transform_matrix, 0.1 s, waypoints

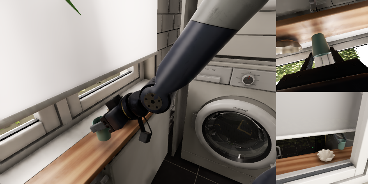R 414 458 91, 50 65 -57, -79 61 0, 56. Camera 20 419 372, 88 -18 -44, -23 -97 -5
matrix: -0.348 -0.791 0.503 0.414 -0.456 0.611 0.647 0.458 -0.819 -0.004 -0.574 0.091; gripper: 0.056

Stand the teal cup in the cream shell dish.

matrix: -0.399 -0.719 0.570 0.473 -0.415 0.695 0.587 0.426 -0.818 -0.003 -0.576 0.117; gripper: 0.053
